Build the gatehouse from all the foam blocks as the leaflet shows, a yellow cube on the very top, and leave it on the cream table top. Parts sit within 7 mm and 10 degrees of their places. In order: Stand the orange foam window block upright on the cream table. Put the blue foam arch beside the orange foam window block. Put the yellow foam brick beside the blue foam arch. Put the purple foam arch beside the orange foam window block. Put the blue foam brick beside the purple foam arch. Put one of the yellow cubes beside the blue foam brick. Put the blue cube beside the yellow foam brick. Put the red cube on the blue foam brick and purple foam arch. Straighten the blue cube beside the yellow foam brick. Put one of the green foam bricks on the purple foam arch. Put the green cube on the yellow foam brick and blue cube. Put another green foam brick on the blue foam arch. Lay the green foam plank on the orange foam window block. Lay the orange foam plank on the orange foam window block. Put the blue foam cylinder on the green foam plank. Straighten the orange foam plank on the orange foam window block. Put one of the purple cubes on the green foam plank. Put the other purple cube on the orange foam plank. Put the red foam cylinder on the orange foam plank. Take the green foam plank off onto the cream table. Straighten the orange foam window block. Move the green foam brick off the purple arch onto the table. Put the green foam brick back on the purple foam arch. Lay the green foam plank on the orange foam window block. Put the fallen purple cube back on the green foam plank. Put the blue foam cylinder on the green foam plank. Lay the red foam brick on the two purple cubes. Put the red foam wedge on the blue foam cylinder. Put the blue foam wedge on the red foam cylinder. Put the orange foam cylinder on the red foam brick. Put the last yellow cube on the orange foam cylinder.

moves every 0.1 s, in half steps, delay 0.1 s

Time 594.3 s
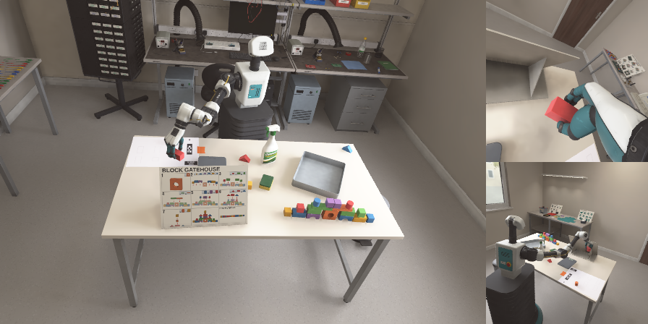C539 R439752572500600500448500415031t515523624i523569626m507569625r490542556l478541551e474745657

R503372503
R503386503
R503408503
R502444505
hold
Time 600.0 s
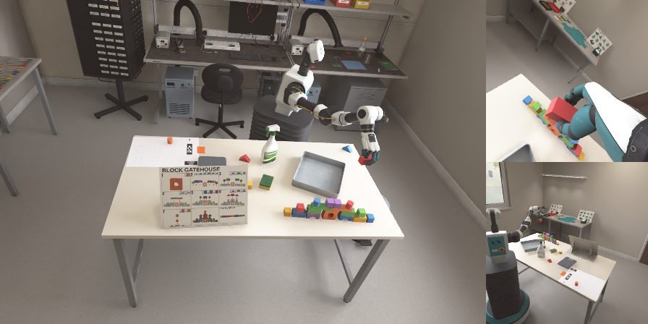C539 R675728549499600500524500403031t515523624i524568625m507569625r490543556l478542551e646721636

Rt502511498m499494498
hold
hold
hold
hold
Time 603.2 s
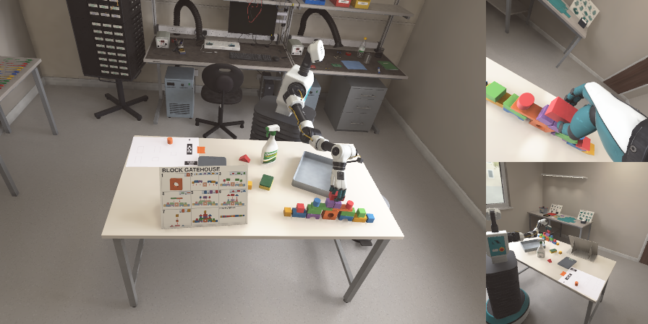C539 R642775530499600500497500400031t515523624i524569625m506569625r490543556l478542551e621752628

R497516503
R498510505
R498504505
hold
R498496505
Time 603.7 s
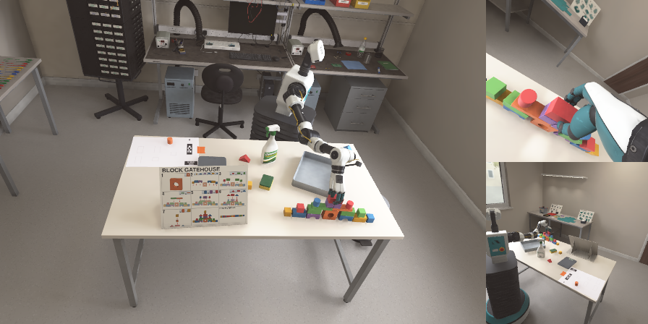C539 R642778530499600500497500400031t515523624i524569625m506569625r490543556l478542551e620754628

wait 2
Rt500506499i500497500m500497499
Rt500499500i500499500m500499500
Rt500498500i500502500m500502500
Rt500496500i500504500m500504500
Rt500491500i500511500m500511500r500499502l500499501
Rt500493500i500509500r500497503l501497503
Rm500506500r500498506l501498505
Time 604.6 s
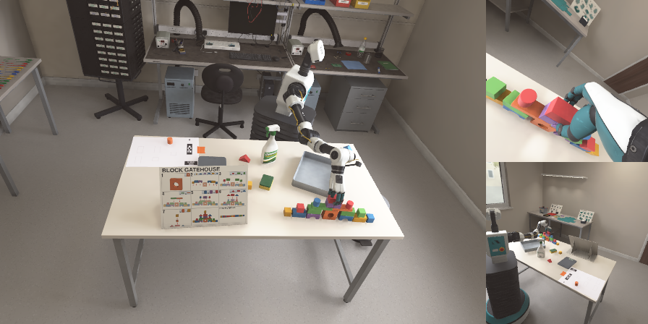C539 R642779530499600500497500400050t515514624i524579625m506579625r490541558l478539553e620754628

Rr500499504
hold
Rr500500502l500500502
R498486505r500500502
R498470505r500500502l500500502
R500448504499498498500r500500502
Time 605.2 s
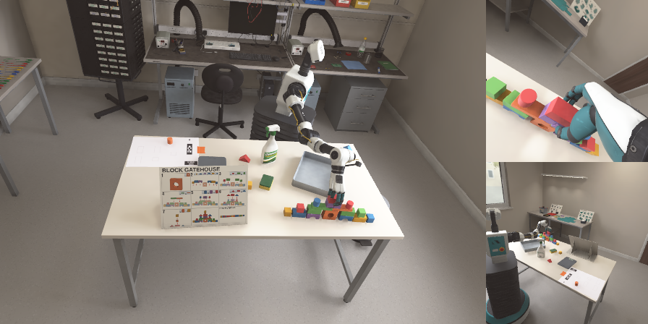C539 R642778530499600500497500400052t515513624i524580625m506580625r490540563l478539557e620753628

R503426507500494496500r500500502l501500502
R511406511501490491500r500500502
R519390514501486487500
R523392514502484484500
R521404515502484484500
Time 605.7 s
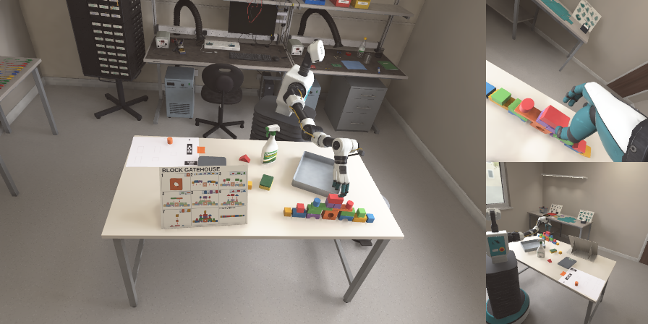C539 R645758531506600501504501400052t515513624i524580625m506580625r490540566l479539559e625740627

R516430513502488488500
R506462510
hold
hold
hold
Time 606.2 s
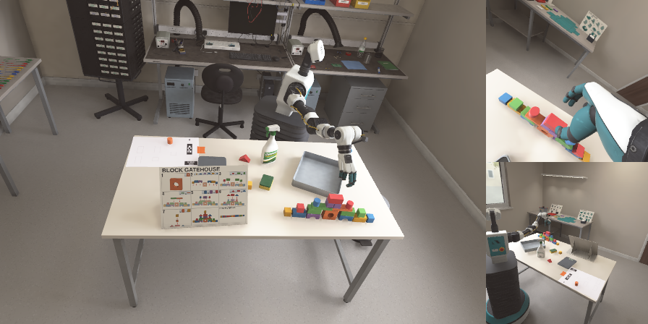C539 R648747532512599503511501401052t515513624i524580625m506580625r490540566l479539559e626733627

hold
B496504496
B490510489
B483518480
B476526472
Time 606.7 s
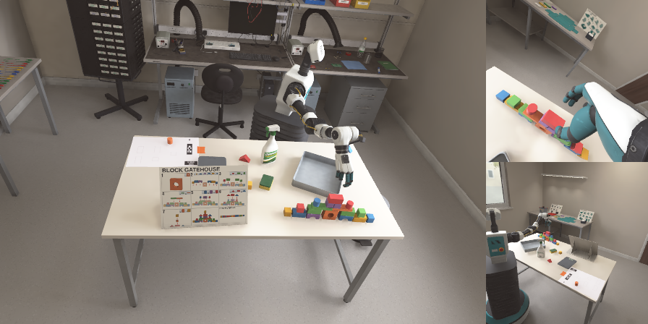C539 R637748537512599502507502400052t515513624i524580625m506580625r490540566l479539559e621734631

B469533465
B464538459
B459543453
B457547449
B454551445
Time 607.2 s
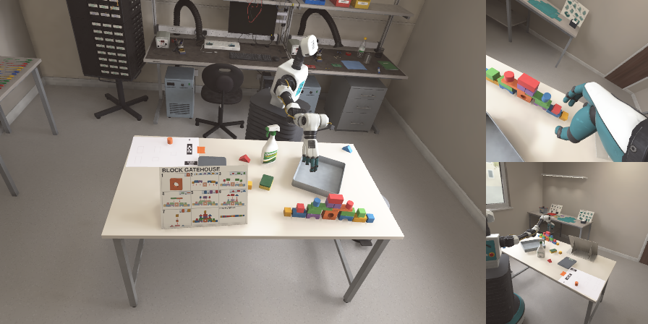C539 R599747561512599501493502400052t515513624i524580625m506580625r490540566l479539559e595734658

B453552444
B452553443
B454552445
B455550448
B457546451
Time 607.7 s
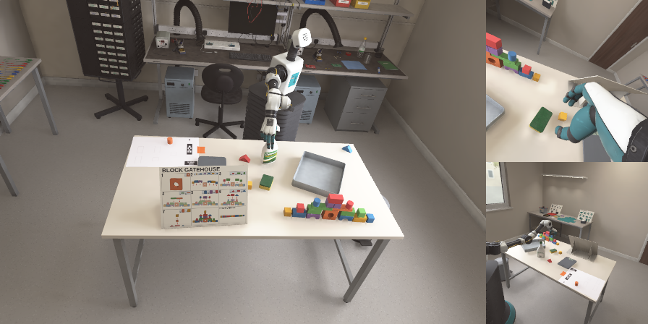C539 R554747603512599498473501404052t515513624i524580625m506580625r490540566l479539559e569733699

B462541455
B467536460
R501496501 B473529469
B479522476
B486514484
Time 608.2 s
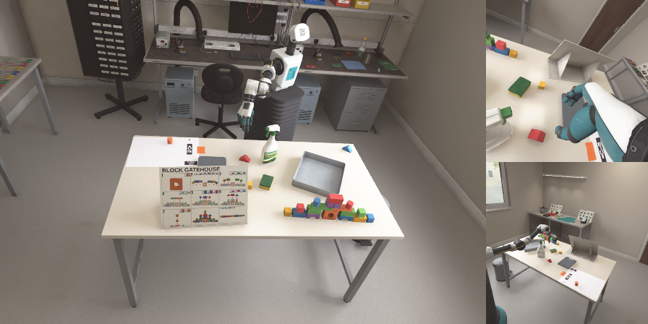C539 R528747636512599496460501408052t515513624i524580625m506580625r490540566l479539559e556732728

B493507492
hold
hold
hold
hold
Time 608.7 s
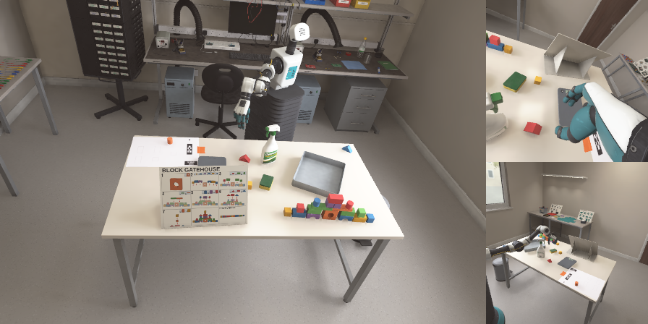C539 R526748638512599496459502409052t515513624i524580625m506580625r490540566l479539559e555733731

hold
hold
hold
hold
hold
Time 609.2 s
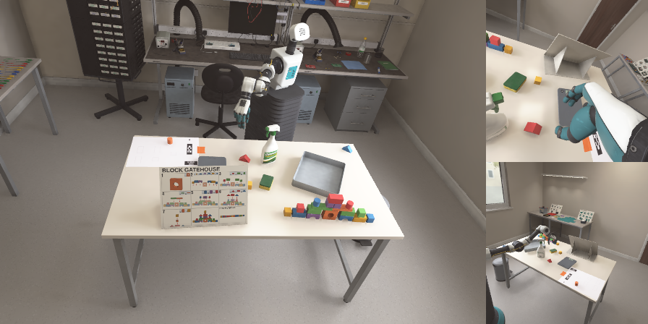C539 R526747638512599496459501409052t515513624i524580625m506580625r490540566l479539559e555733731

hold
R505520506498498499500
R508548506498496496500
R510580507498494493500
R511592506496494492500
R514602505496492492500
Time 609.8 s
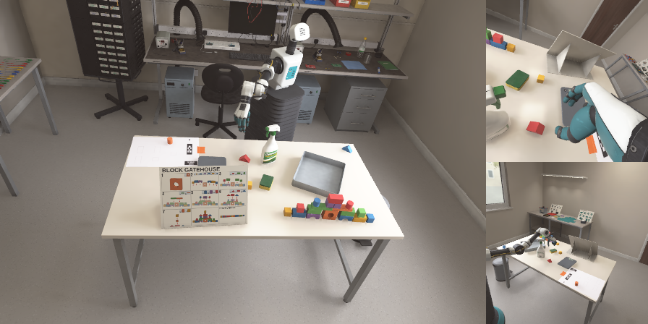C539 R528760639515599495462501407052t515513624i524580625m506580625r490540566l479539559e549746734

R514604505496492492500
R514606505496492492500
R514604505496492492500
R514598505496492492500
R511588506496494492500
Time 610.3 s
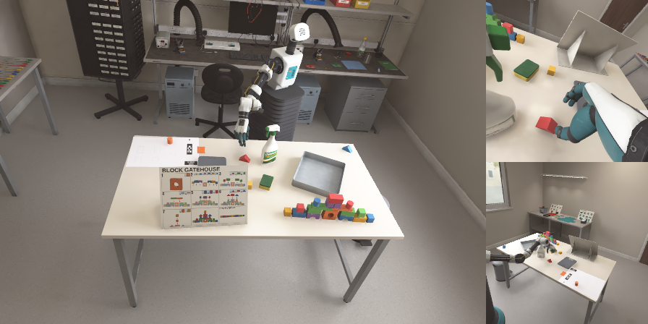C539 R531786639521598494469501405052t515513624i524580625m506580625r490540566l479539559e539761743

R509570504496494495500
R506552505496496495500
R506528505
hold
R502496504
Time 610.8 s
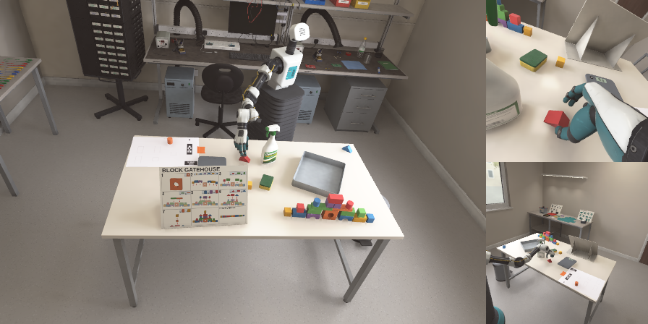C539 R533798639525597493471500404052t515513624i524580625m506580625r490540566l479539559e537765746

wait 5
R500494503
hold
hold
R501494506
hold
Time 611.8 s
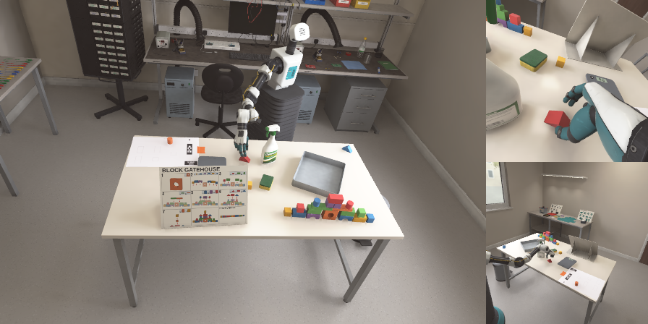C539 R533798639525597493471500404052t515513624i524580625m506580625r490540566l479539559e538765745

R501508506
R500530503500498500500
R500548503
R500550503
R499542504
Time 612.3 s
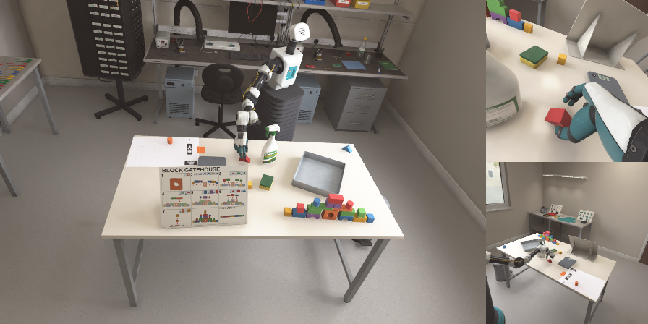C539 R533804638525597493472500404052t515513624i524580625m506580625r490540566l479539559e539767746

R499530504499500502500
R501518506
R502508504
hold
hold
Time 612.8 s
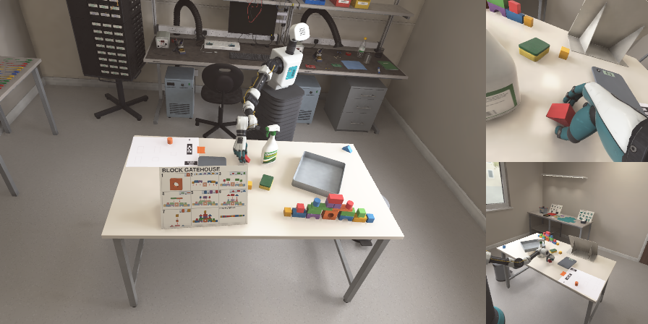C539 R532810638524597492472499404051t515513624i524580625m506580625r490540566l479539559e540768746

hold
Rt500505500i500495500m500496501
hold
Rt500505500i500495500m500496501
Rt500504500i500495500m500495500
Rt500504500i500495500m500495500
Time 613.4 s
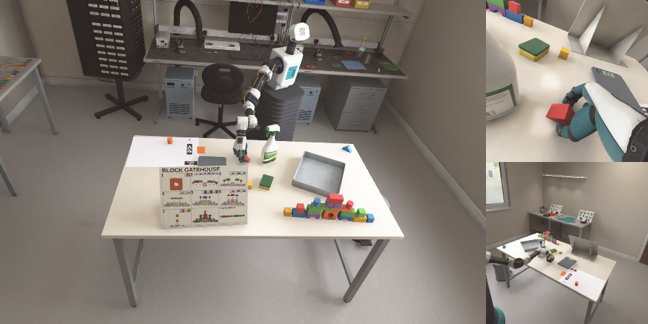C539 R532810638524597492472499404041t515519624i524574625m507577625r490540566l479539559e540768746

Rt500504500i500495500m500495500
Rt500504500i500495500m500495500
Rt500504500i500495500m499495500
Rt500499500i499500500m499495500
Rm499496501
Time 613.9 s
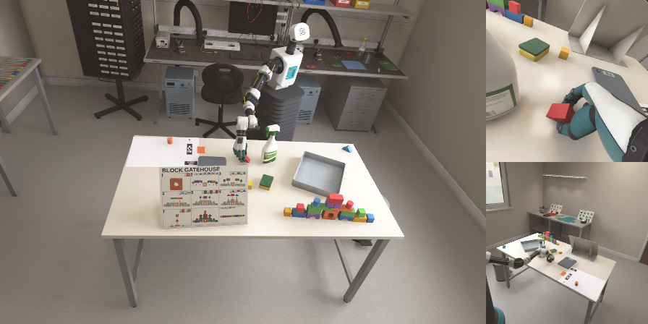C539 R532810638524597492472499404033t515522625i524569626m506570625r490540566l479539559e540768746

Rm500496501
Rm500496501
Ri501500500m500495500
R502502507t500505499i501498499m500499499
Rt500510498i500496499m500497499r500500498l500500498
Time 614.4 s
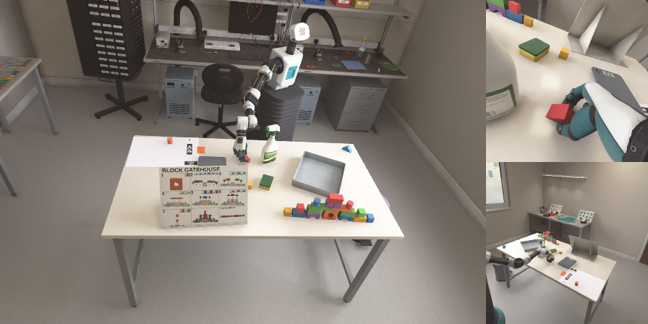C539 R532810638524597492472499404034t515520625i523570626m506568626r490540566l479539559e540768746

Rt501514497i499494499m500496498r500500497
R501490506l501500497
R501474506m499494499r500500497
R501448506t501511498r500500497l501501497
R499420504t500507499i500496499m500496499
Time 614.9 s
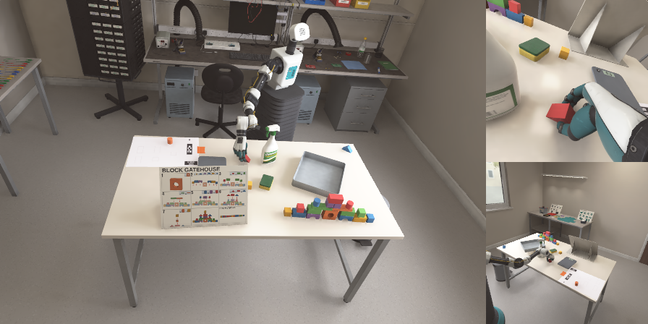C539 R532807638524597493472500404031t515523624i523568625m506568625r490540562l479539556e539768746

R498396503r500500497l500500498
R492380501l500500498
R490372500501500498500r500501497
R488370499
R490370500l500501499
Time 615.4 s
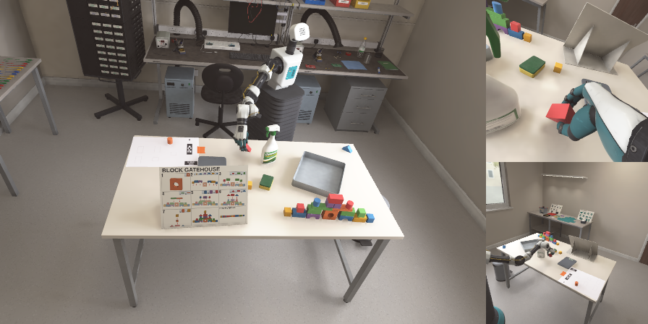C539 R530780637525597493472500404031t515522624i524568625m507568625r490541558l479540553e540757741

R490368500
R492378501r500501499l500501499
R493394502
R496426505
R499458504
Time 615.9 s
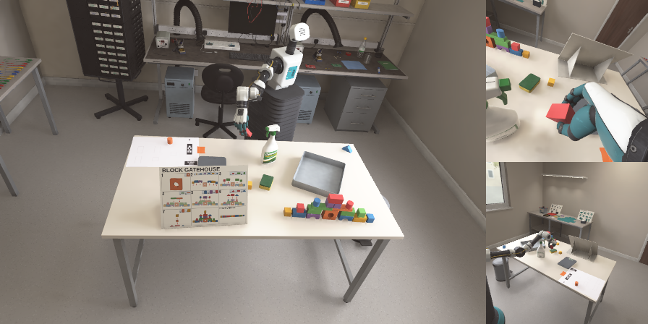C539 R528755637525596493472501404031t515522624i524568625m507568625r490542557l478541552e549738733

R501486506502502501500
hold
R501498506
hold
B503499501
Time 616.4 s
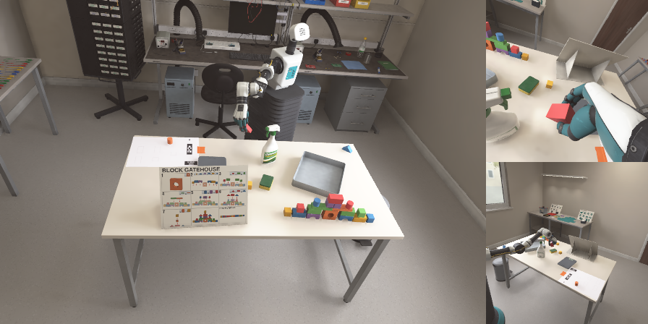C539 R528753636525597494471501404031t515522624i524568625m507568625r490542557l478541552e550736733

B508497503
B514495506
B520493508
B525491510
B530489512
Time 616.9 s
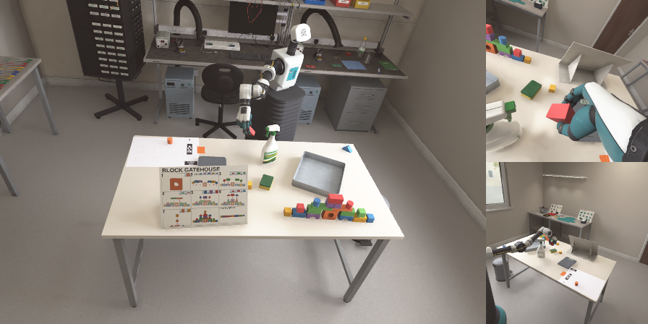C539 R535753627525597494474501404031t515522624i524568625m507568625r490542557l478541552e555736723

B535488514
B540486516
B543485517
B546484518
B549483519
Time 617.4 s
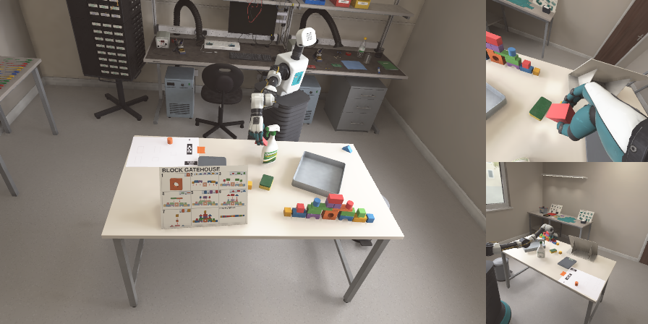C539 R556753598525597496480501402031t515522624i524568625m507568625r490542557l478541552e568736699

B550483520
Rt502508499r499501499 B551483521
B552482521
B551482521
B551482520
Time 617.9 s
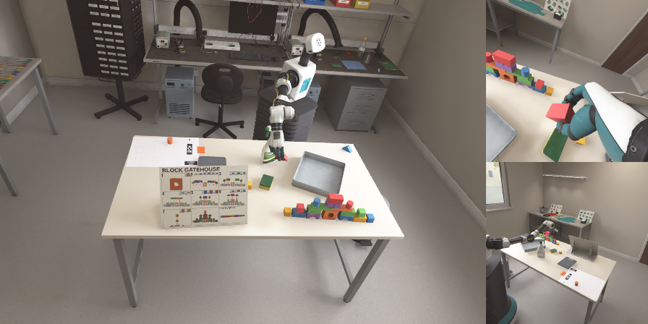C539 R579753571526597498487501401031t516522624i524568625m507568625r490543556l478541551e586736669

B549484519
B547484519
B543485518
Rt499508499 B540486516
B535488514
